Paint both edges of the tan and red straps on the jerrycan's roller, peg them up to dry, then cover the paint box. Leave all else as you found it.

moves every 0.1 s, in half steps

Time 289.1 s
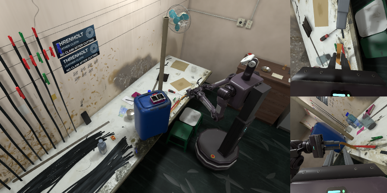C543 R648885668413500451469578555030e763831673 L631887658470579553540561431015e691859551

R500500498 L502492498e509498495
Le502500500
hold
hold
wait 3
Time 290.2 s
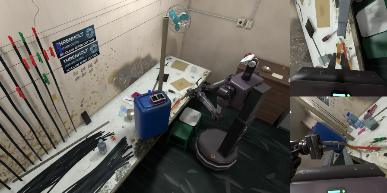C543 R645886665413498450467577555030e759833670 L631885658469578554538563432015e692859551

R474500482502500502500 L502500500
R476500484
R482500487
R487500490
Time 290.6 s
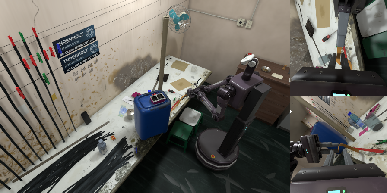C543 R639885662413498450466576555030e755834668 L631885658469578554538563432015e691859551

R495502495
hold
hold
R500500498500500500470
hold
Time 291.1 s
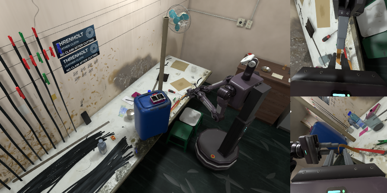C543 R638885662413498450466576555030e754834667 L631885658469578554538563432015e691859551

hold
hold
hold
hold
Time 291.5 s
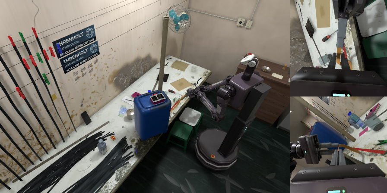C543 R638885662413498450466576555002e754834667 L631885658469578554538563432015e691859551

hold
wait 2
L500502498502500500535
hold
L500500498500500500500
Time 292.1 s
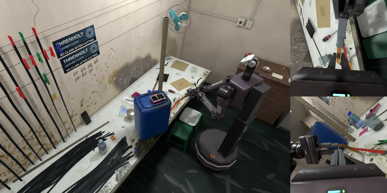C543 R638885662413498450466576556002e754834667 L631885658469578555538563432021e692859551

hold
hold
L502502498
hold
hold
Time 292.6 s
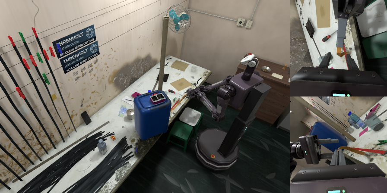C543 R638885662413498450466576555002e754834667 L631885658469578555538563432050e692859551

L502498498
L503494494
R499496496 L504490488500502502500
R493486493498500502500 L503486482501504504500
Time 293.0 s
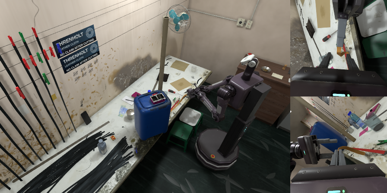C543 R638885661413498450466576555002e754833667 L631884657469578555537563432050e692858550

R486474488497500504500 L501482478505504509500
R478464483497500504500 L498476473506506513500
R471454477497500504500 L495472467505508519500
R466446473495500503500 L494468463506508525500e486488433
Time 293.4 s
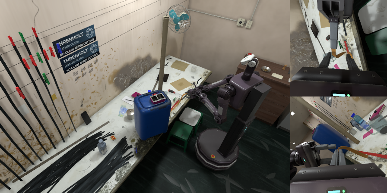C543 R633877658413494450464577554002e753831669 L631879651464572559528569433050e694857542

R460438470493498503500 L490462460509508532500
R456432467493498503500 L488456458510510538500
R454422467493500503500e474470510 L490452460512512544500
R452418467492498501500e472468510 L484450461513510550500
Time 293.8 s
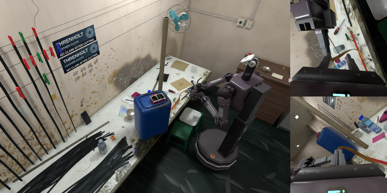C543 R623862651414490450463578549002e749826671 L628869642451555568502578438050e690852523

R454416467490498500500e476470509 L481448465512508556500
R460422470490498499500 L482446471511506560500
R469424477490496497500 L485444478513506563500
R478426483491496495500 L487442482513504563500
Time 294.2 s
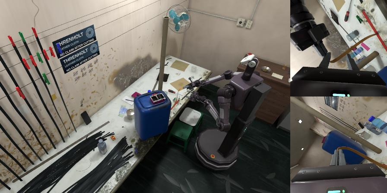C543 R614844645415488449462582542002e744819673 L624857636437523575463575446050e688845511

R486430486491496493500 L490440488513502563500
R493430493489496492500 L494440497512502565500
R502430498489496492500 L498442502514502565500
R510424501489496492500 L501440506515504563500
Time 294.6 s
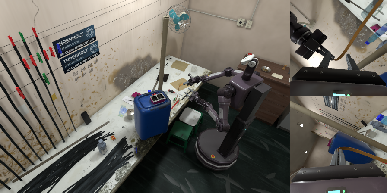C543 R612828643416489448467588535002e745812678 L622843635437484576430554454050e685844509

R518418503487496494500 L505438509515504563500
R523412506485496494500 L510440512515502563500
R531406511484494496500 L514442514517504561500
R537400512484494496500 L516442517517504559500
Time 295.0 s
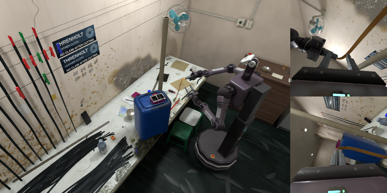C543 R616808645417487446470592524002e751805683 L624830637456448573410520460050e675846514

R540394514482496497500e537464524 L520444517518504555500
R544388515482496499500e539464522 L522448517518504553500
R548384515482494501500e540470518 L524452518520504552500
R550380516482494501500e542472516 L524454518521504548500
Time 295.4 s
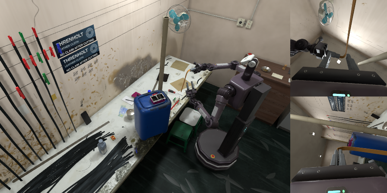C543 R626783648418481446471595510002e760797688 L628818642485425565408487463050e663848523

R552376518481496503500e537476512 L524456518520504543500
R554374516479496505500e537480510 L526458516520504541500
R556374517481496507500e533476509 L526462514523504538500
R554376518481496507500 L525466512523504534500
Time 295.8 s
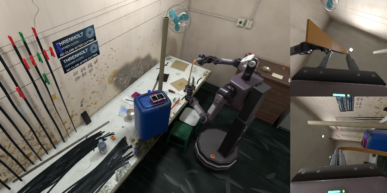C543 R637755652421470447468595495002e769791691 L633809645512415551415465461050e653849533

R552378516481496507500 L525468512522504532500
R549390513483496507500 L523472510520504527500
R543402511487498508500 L519476507517502523500
R537416512489498506500 L517480507515502519500
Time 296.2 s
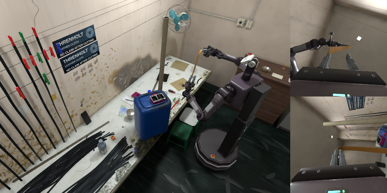C543 R648730656424459449463591482002e772788691 L638802648531413537423454457050e647848543

R531428509489498504500 L514484504514502514500
R525440506491498505500 L514488504510502512500
R521454505493498505500e502486500 L510492503509500509500
R516468502493500503500 L508494501507500507500
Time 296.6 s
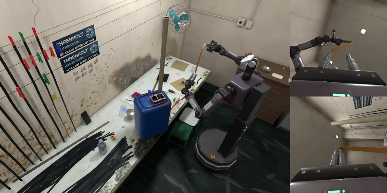C543 R653716658426454451461589475002e773785692 L640799649540413529427451453050e644847548

R512480500496500501500 L506496501503500505500
R506492499
hold
hold
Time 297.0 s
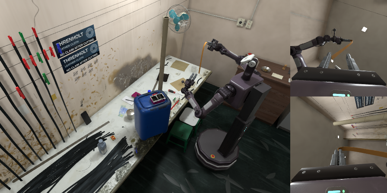C543 R654714658426452452460588474002e774784692 L641798649542413527428450452050e643846549

hold
hold
hold
hold
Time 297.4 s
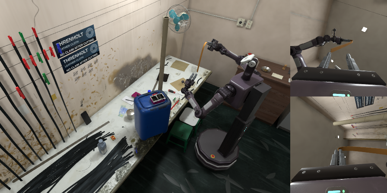C543 R654714658426452452460588474002e774784692 L641798649542413527428450452050e643846549

hold
hold
hold
hold
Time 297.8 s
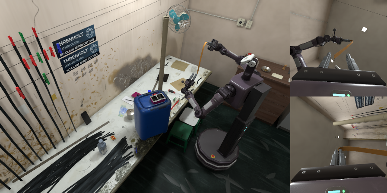C543 R654714658426452452460588474002e774784692 L641798649542413527428450452050e643846549

hold
hold
hold
hold
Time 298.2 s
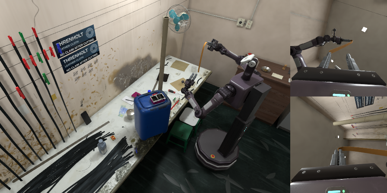C543 R654714658426452452460588474002e774784692 L641798649542413527428450452050e643846549

hold
hold
hold
hold
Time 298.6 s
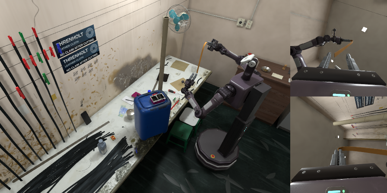C543 R654714658426452452460588474002e774784692 L641798649542413527427450452050e643846549

hold
hold
hold
hold
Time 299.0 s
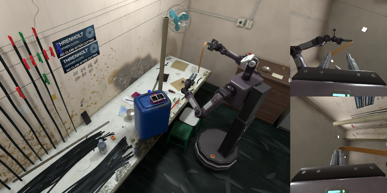C543 R654714658426452452460588474002e774784692 L641798649542413527427450452050e643846549

hold
hold
hold
hold
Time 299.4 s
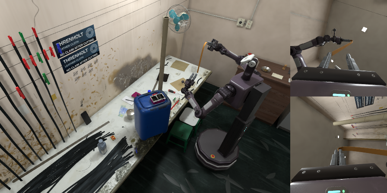C543 R654714658426452452460588474002e774784692 L641798649542413527427450452050e643846549

hold
hold
hold
hold
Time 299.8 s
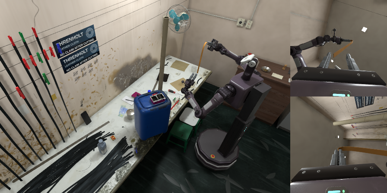C543 R654714658426452452460588474002e774784692 L641798649542413527427450452050e643846549

hold
hold
hold
hold
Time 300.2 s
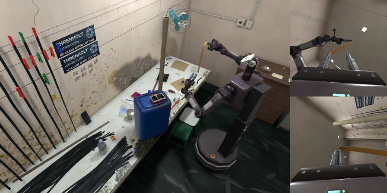C543 R654714658426452452460588474002e774784692 L641798649542413527427450452050e643846549

hold
hold
hold
hold
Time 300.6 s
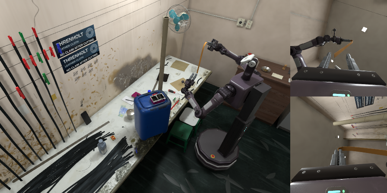C543 R654714658426452452460588474002e774784692 L641798649542413527427450452050e643846549

hold
hold
hold
hold
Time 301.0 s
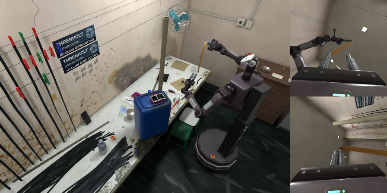C543 R654714658426452452460588474002e774784692 L641798649542413527427450452050e643846549

hold
hold
hold
hold
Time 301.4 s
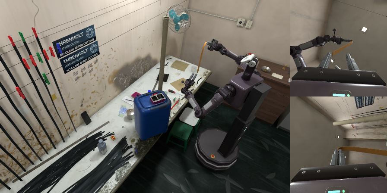C543 R654714658426452452460588474002e774784692 L641798649542413527427450452050e643846549

hold
hold
hold
hold
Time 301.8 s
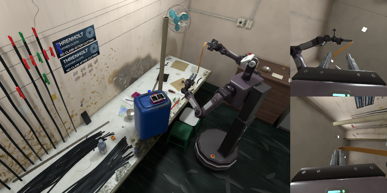C543 R654714658426452452460588474002e774784692 L641798649542413527427450452050e643846549

hold
hold
hold
hold
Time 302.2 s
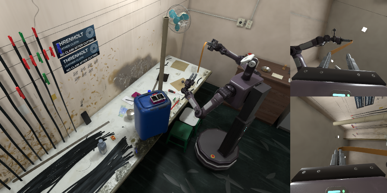C543 R654714658426452452460588474002e774784692 L641798649542413527427450452050e643846549

hold
hold
L517496507
L534492515
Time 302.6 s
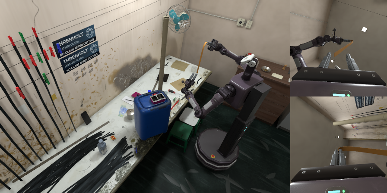C543 R654714658426452452460588474002e774784692 L642798650542413527427450453050e643846549

L538492518
L534492517
L532492515500502500500
L528494512
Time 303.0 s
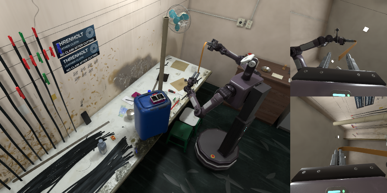C543 R654714658426452452460588474002e774784692 L649796654542413527427450453050e642846552

L521498509
L515502506
L508502503
L500500498
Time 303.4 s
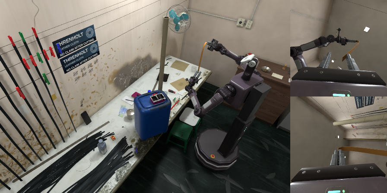C543 R654714658426452452460588474002e774784692 L653796656542413527427450453050e642846553

L497500495
L495502493
L495502493
L495502495
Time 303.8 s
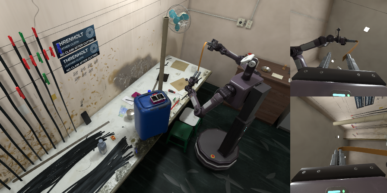C543 R654714658426452452460588474002e774784692 L651796655542413527427450453050e642846552

hold
hold
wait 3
L502500498500500500460
L502500498500500500460
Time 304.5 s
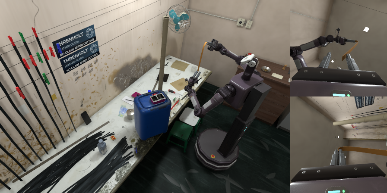C543 R654714658426452452460588474002e774784692 L651795655542413527427450453050e642846552

L502502498502500500460
hold
L500500498500500500465
hold
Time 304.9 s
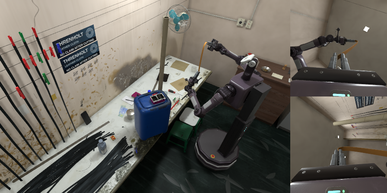C543 R654714658426452452460588474002e774784692 L651796655542413527427451453010e642846553

hold
L502502498
hold
hold
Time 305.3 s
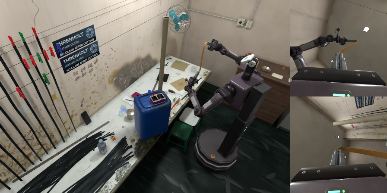C543 R654714658426452452460588474002e774784692 L651796655542413527427450453002e642846552

hold
hold
hold
hold
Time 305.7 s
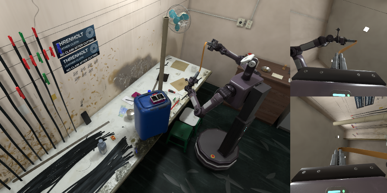C543 R654714658426452452460588474002e774784692 L651796655542413527427450453002e642846552

hold
hold
hold
hold
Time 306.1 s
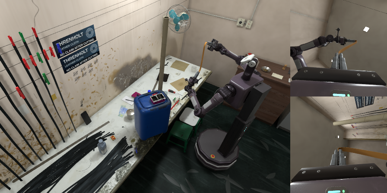C543 R654714658426452452460588474002e774784692 L651796655542413527427450453002e642846552

hold
hold
hold
hold
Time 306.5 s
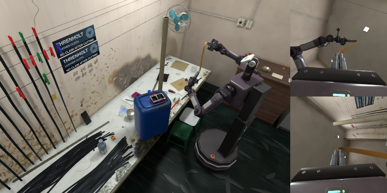C543 R654714658426452452460588474002e774784692 L651796655542413527427450453002e642846552

hold
hold
hold
hold
